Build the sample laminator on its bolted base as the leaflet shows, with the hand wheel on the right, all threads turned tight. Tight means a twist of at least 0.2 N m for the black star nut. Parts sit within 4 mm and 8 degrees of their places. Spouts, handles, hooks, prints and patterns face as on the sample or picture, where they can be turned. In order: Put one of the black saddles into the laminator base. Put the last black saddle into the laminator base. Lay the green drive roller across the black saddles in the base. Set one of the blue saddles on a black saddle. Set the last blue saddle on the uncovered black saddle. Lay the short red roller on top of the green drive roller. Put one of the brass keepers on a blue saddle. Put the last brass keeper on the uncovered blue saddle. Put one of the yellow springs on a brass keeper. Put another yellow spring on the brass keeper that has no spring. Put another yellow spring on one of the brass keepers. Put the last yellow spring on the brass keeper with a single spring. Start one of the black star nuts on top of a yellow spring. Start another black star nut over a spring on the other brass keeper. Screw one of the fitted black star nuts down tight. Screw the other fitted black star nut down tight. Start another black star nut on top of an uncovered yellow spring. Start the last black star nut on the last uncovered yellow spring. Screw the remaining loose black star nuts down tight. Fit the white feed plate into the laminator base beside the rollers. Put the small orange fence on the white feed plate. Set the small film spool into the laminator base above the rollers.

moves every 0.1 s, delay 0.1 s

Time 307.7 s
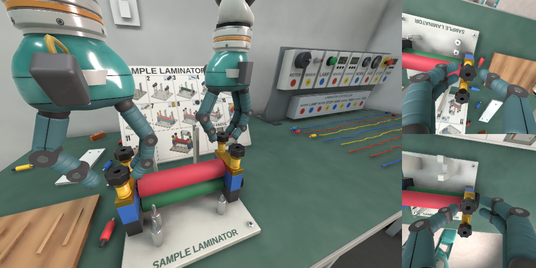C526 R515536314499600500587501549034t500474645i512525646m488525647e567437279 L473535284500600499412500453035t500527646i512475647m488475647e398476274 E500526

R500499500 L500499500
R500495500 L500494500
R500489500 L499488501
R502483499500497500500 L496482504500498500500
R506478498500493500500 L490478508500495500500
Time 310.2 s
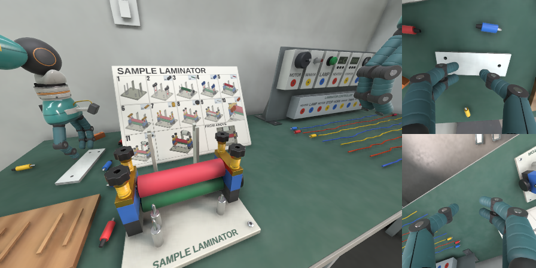C526 R578517298500600500400500506034t500474645i512525647m488525647e624441244 L414557335500600501516501401035t500527646i512475647m488475647e388484265 E500526

R532496492500461499500e513503477
R531496493500462500500e512505477
R529498493500466500500e510506480
R524496495500471499500
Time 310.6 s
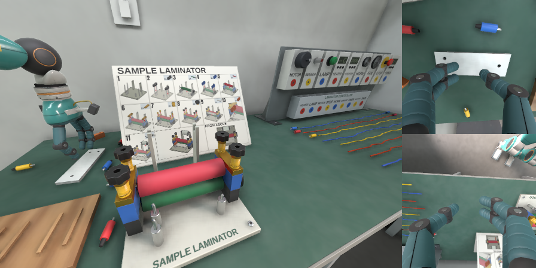C526 R592515295499600500412499452034t500474645i512525647m488525647e631443234 L414557334500600501516501401035t500527646i512475647m488475647e388484265 E500526

R517497496500479499500
R510499498500488499500
R505500500500494500500
hold
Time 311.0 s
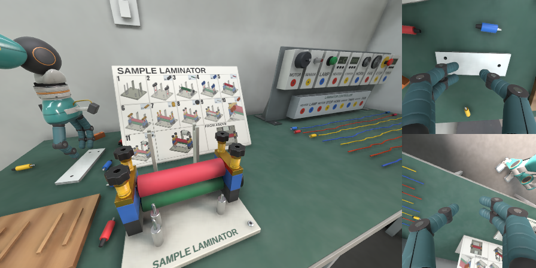C526 R598514293500600500428500430034t500474645i512525647m488525647e633444228 L414556334500600501516501401035t500527646i512475647m488475647e387483265 E500526

R500500500
hold
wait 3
R499500501
hold
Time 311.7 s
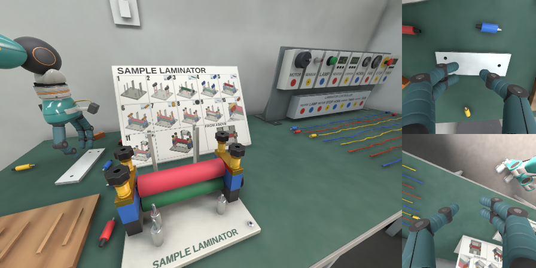C526 R599514293500600500429500429034t500474645i512525647m488525647e633444228 L414556334500600501516501401035t500527646i512475647m488475647e387483265 E500526

R500500500
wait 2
Lt500504501i500496501m500496501
Lt500523503i500476503m500477503
Lt500551496i500452498m500452498
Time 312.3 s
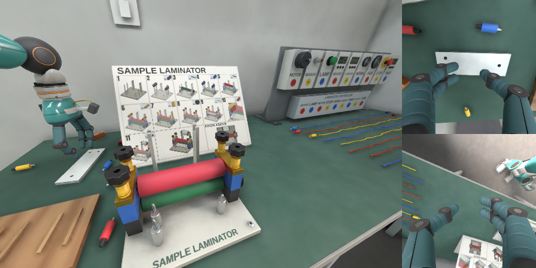C526 R598514293500600500429500429034t500474645i512525647m488525647e633444228 L414556334500600501516501401038t500529646i512473647m488473647e387483265 E500526

Lt500564483i500439488m500433484
Lt500554478i500443479m500448483
Li500463481m500465481
Lt500514490m500484489
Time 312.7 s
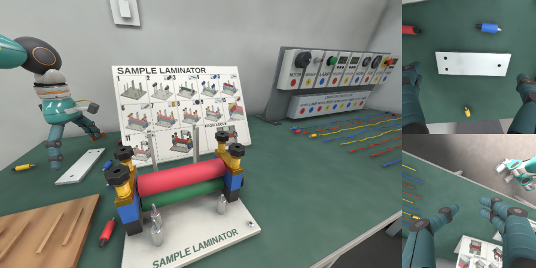C526 R598514293500600500429500429034t500474645i512525647m488525647e633444228 L414556334500600501516501401126t500593633i512408637m488409637e387483265 E500526

Li500494495
Lt500506494
Lt500500499i500501501m500501501
L499502499500499500500t500495503i500506503m500506503
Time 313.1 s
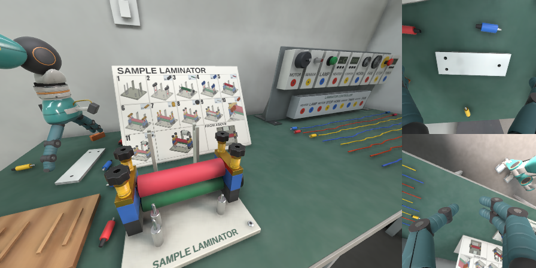C526 R599514293500600500429500429034t500474645i512525647m488525647e633444228 L414556334500600501516501401126t500602626i512398629m488397629e387483265 E500526

L499504498t500495504
L498506497t500495504i500504502m500505502
L497509497t500496504i500505503m500505503
L496511496500499500500t500496504i500504502
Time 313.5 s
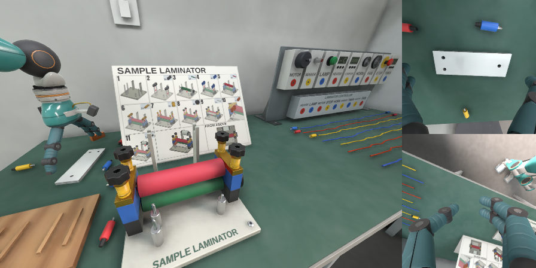C526 R599514293500600500429500429034t500474645i512525647m488525647e633444228 L413558334500600501517501401126t500597630i512404633m488406633e387484265 E500526

L497512496t500499501i500503502m500503502
L498514497500499500500t500499501i500501500m500501500
L499518498t500499501
L499517499i500501500
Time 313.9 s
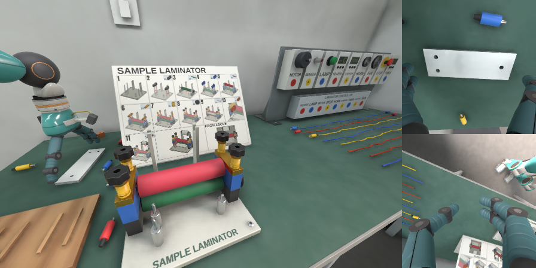C526 R598514293500600500429500429034t500474645i512525647m488525647e633444228 L412564332500600501518501402126t500595632i512407634m488409635e386486264 E500526

L499512500
L500507500
Lm500499500
Li500499500
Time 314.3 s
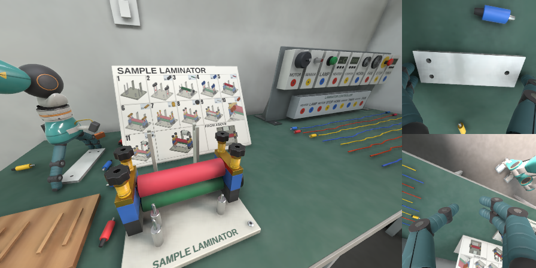C526 R598514293500600500429500429034t500474645i512525647m488525647e633444228 L412569332500600501518501402126t500594633i512409635m488409635e387489264 E500526

Lt500493505i500505504m500506504
Lt500487509i500512508m500512508
Lt500487509i500512509m500513509
Lt500494504i500506504m500505504
Lt500491504i500505502m500504502
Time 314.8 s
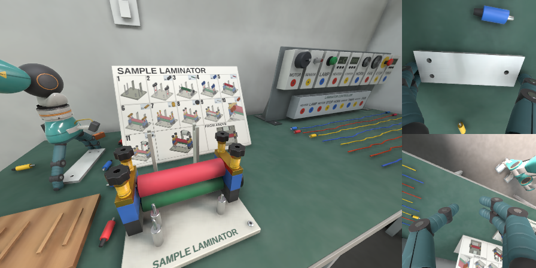C526 R598514293500600500429500429034t500474645i512525647m488525647e633444229 L412568332500600501518501402126t500589637i512413639m488413639e387489264 E500526

Lt500485507i500510504m500509504
Lt500479509i500514505m500513505
Lm500513505
Lt500478509i500515506m500515506
hold
hold
Lt500479509
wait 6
L500502500
L500500500
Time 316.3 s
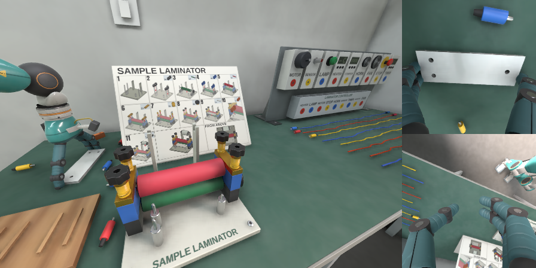C526 R598514293500600500429500429034t500474645i512525647m488525647e633444229 L412568332500600501518501402126t500587638i512416640m488416640e387489264 E500526

L500494501
L500487501
L500479501
L500475500
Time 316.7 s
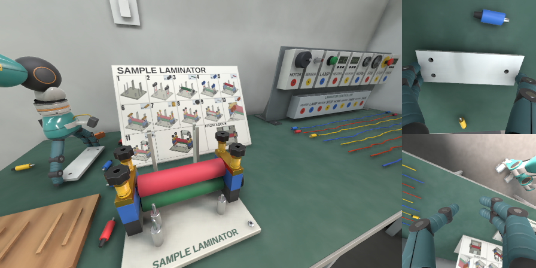C526 R599514293500600500429500429034t500474645i512525647m488525647e633444228 L412564332500600501518501402126t500586639i512416640m488416640e387487264 E500526

L500479500
L500487500
L500493500t500481508i500515507
hold
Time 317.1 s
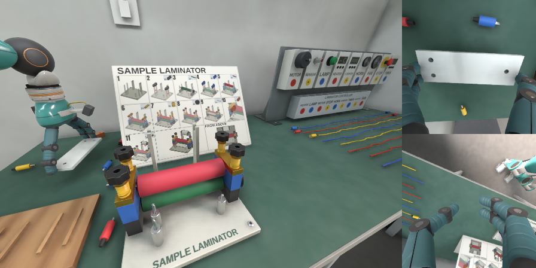C526 R599514293500600500429500429034t500474645i512525647m488525647e633444228 L412557332500600501518501402126t500586639i512416640m488416640e385483263 E500526

L500500500
hold
L500500500
L500495500
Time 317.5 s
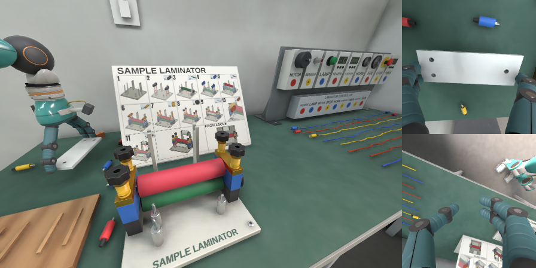C526 R599514293500600500429500429034t500474645i512525647m488525647e633444228 L412556332500600501518501402126t500586639i512416641m488416640e385483263 E500526

L501489500
L504480498500498500500
L508474495500495500500
L517469490500490499500
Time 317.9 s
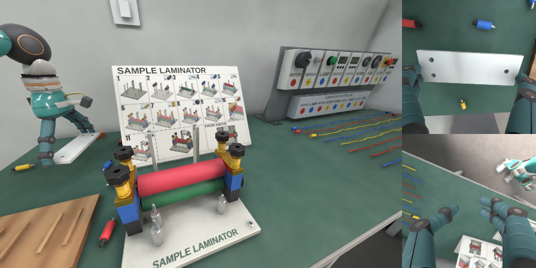C526 R598514293500600500429500429034t500474645i512525647m488525647e633444228 L413550331500600501520501402126t500586639i512416641m488416640e385481263 E500526

L526469485500485499500t500482508i500515506m500515507
L534472480500480500500e499484499
L540475477500476500500e501485501
L543476476500475499500
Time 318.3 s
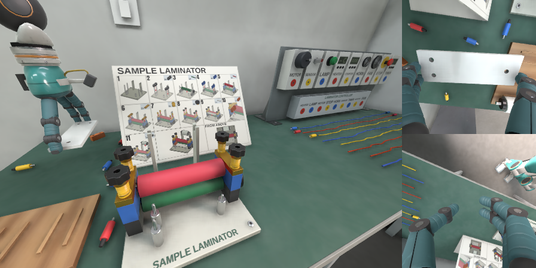C526 R598514293500600500429500429034t500474645i512525647m488525647e633444228 L425538324500600502544502410126t500586639i512416641m488416641e383474261 E500526

L543476475499475499500
L543475475499475499500
L543476475500474499500
L543479475500474499500
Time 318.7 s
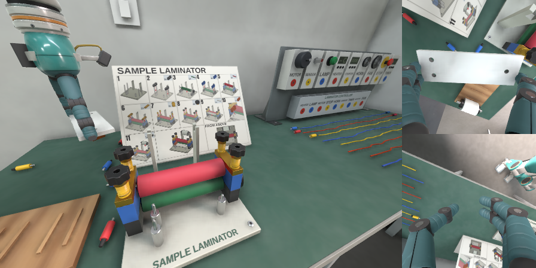C526 R599514293500600500429500430034t500474645i512525647m488525647e633444228 L444527313500600502574501432126t500586639i512416641m488416641e385470264 E500526

L544482475500475499500
L545488474499475499500
L547493473499474499500e525494518
L547497472499474500500
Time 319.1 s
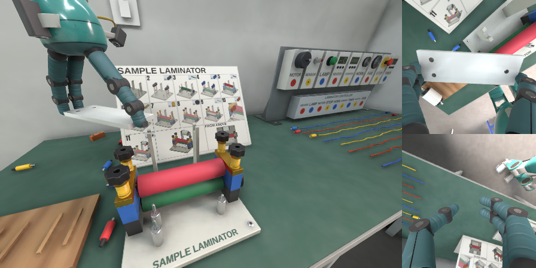C526 R598514293500600500429500429034t500474645i512525647m488525647e633444228 L463521301500600502594501465126t500586639i512416641m488416641e393467270 E500526

L547498472500475500500
L547500471500475499500
L547500472500475499500
L544502474500476499500
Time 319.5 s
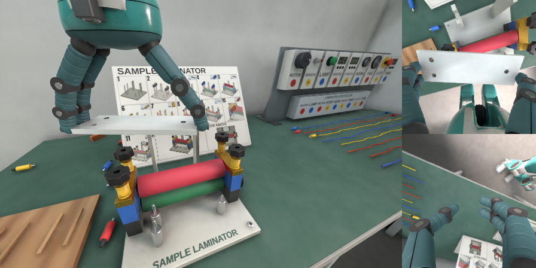C526 R599515293500600500429500430034t500474645i512525647m488525647e633444228 L483521289499600502600501502126t500586639i512416641m488416641e407466279 E500526

L539505477500479500500
L530512482499484500500
L520519488499489499500
L510526494500494499500
